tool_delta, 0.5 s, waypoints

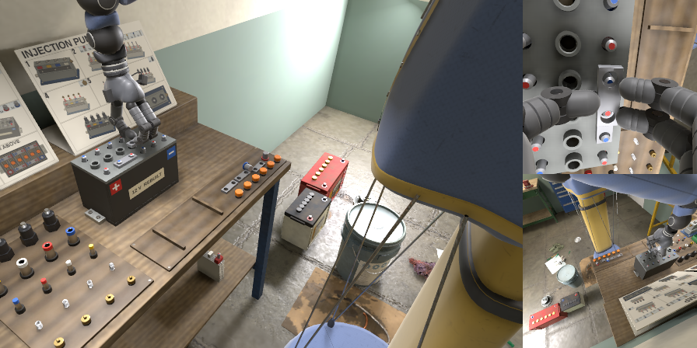R -281 547 825, 20 97 -12, 82 -24 -52, 15, tips 0 -20 158, 15 17 160, -15 17 160. Base. Camera 1565, 5 61 79, 100 -9 0

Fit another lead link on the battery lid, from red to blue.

R407427487502500500485t500505498i500496498m500496498 B500500500
